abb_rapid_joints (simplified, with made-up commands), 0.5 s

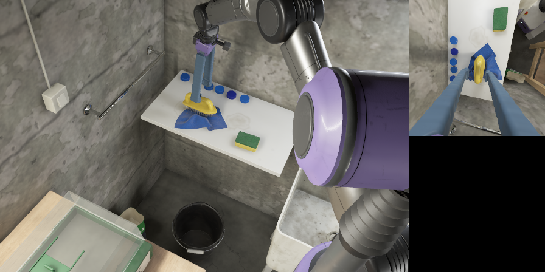R joints -7 52 74 -7 44 -33, 958 74 1055, 20 -6 -98, -68 71 -18, 70. Torso joints 338. Camera -162 525 2115, 61 -27 -75, -32 -94 7
MoveAbsJ [-6.7,51.8,73.8,-6.9,43.6,-33.3], v10, fine, tool0;
g_MoveTo 69.8;
Set_torso [338.0];

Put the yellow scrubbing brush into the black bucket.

MoveAbsJ [-6.7,55.9,72.5,-7.7,40.8,-32.7], v150, fine, tool0;
g_MoveTo 60.2;
